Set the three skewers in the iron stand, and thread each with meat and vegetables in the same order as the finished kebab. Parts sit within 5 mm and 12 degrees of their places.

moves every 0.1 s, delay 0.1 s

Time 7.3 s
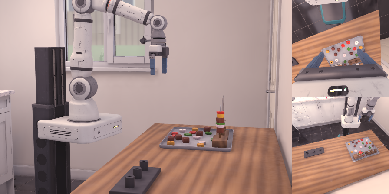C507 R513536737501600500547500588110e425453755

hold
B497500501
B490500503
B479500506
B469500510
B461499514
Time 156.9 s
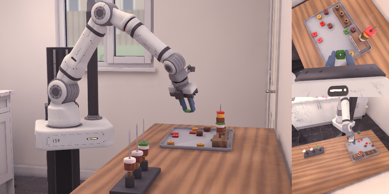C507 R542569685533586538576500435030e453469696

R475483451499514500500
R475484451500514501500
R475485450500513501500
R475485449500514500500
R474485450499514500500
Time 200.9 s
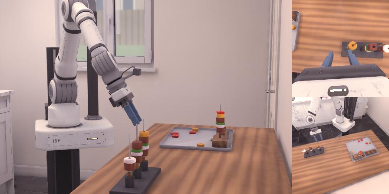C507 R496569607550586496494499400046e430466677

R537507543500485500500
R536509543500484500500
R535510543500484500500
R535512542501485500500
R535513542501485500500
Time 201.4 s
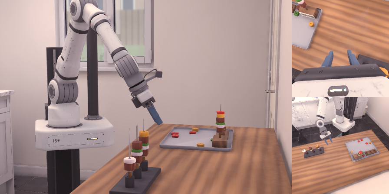C507 R514573630549587510521499402046e439468681

R535515542500485500500
R535517541500485500500
R534517541500485499500
R533518541501485499500
R533519541501485500500
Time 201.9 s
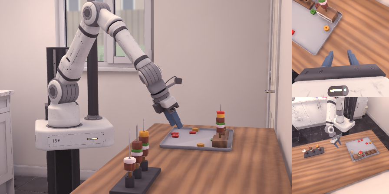C507 R532581651544587523546499411046e452473683

R534519540500485500500
R534520540500485500500
R532519539500485499500
R528518535500487499500
R524515529501489500500
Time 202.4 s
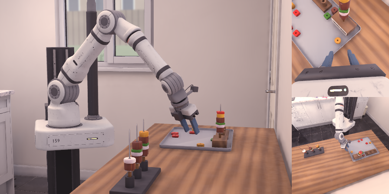C507 R549592672536587534568500427046e467482686

R517511522501492500500
R512508514500495500500
R506503507
R502501503500499500500
hold
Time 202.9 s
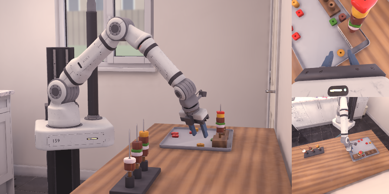C507 R556596680532587537575500434046e472486688

hold
hold
R501507501500500500497
R503514502500500499496
R503520503
R502521502500500500497
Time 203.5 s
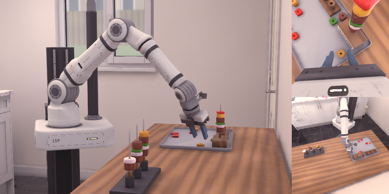C507 R557600681533587538576500435042e474489687

R500518501
R501512500500500500497
R500505499
R500501500500500500497
hold
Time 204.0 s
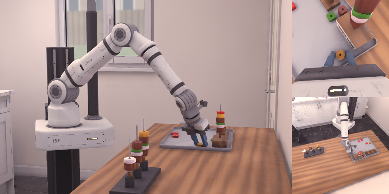C507 R557606681533587538576500435033e477492686

R500500500500500500497
hold
R499500500500500500497
hold
hold
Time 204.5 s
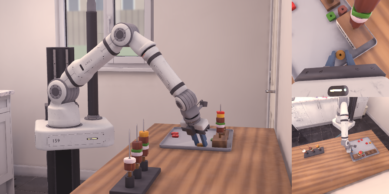C507 R557606681533587538576500435030e477492686

R500500500500500500496
R500500500500500500509
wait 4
R500492500
R500483499
R498471497500501500500
R495464492500503500500
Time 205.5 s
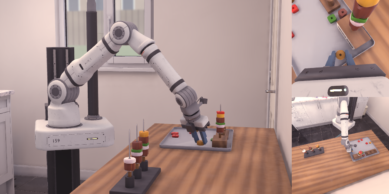C507 R557600680533587538575500434030e474489687

R488461482500505500500
R481463472500508500500
R476468464500510500500
R473473459500512500500
R472476458500512500500
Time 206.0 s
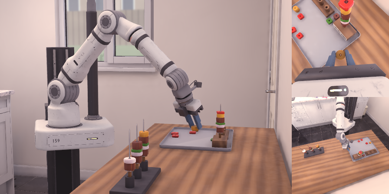C507 R547583666538587532565500424030e461478685

R472477457500512500500
R472477458500512501500
R472476458500513501500
R472476457500513500500
R471476457499512500500
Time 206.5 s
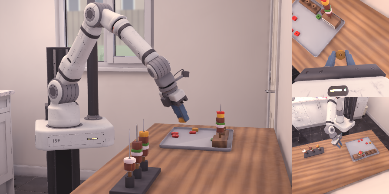C507 R532571644545586523546500411030e447471682

R471477457499512500500
R471478457500512500500
R471480456500513500500
R471481455500513501500
R470482456500513501500
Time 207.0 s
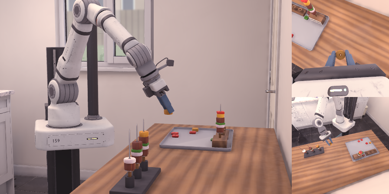C507 R517560621548587513525500403030e437468678

R470484455500513500500
R469487454499513500500
R469489454499513500500
R469491454500513500500
R468494453500513500500
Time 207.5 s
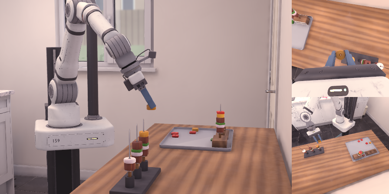C507 R502553598550586502503500400030e431469672

R468498452500513500500
R469501454499513500500
R472504459499512501500
R476506465500510501500
R483505474500507500500
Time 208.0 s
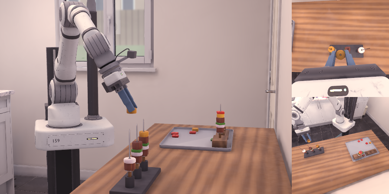C507 R487554575549587491481500402030e426474662

R489504483500505500500
R494502493499503500500
hold
R500500500
hold
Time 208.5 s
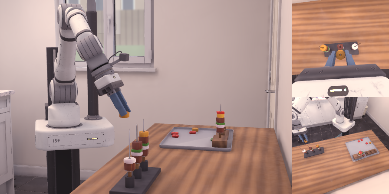C507 R484555571549587488477500403030e425475660

hold
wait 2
R506500500
R512500498
R519500497
R522500496
